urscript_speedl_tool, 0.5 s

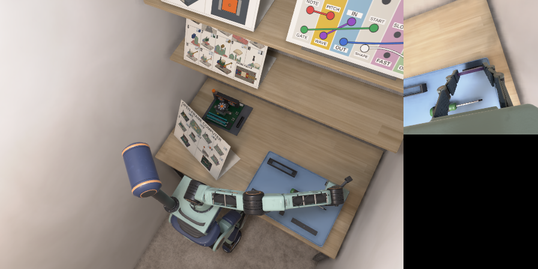R 369 1690 432, 24 90 36, 83 0 -55, 69. Base. Camera 1800, -18 89 42, 98 19 0

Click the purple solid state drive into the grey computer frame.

speedl(in_tool([0.067, -0.150, -0.078, -0.19, -0.12, 0.22]), a=5)
rq_move(144)
set_base([0.000, 0.000, 0.000])
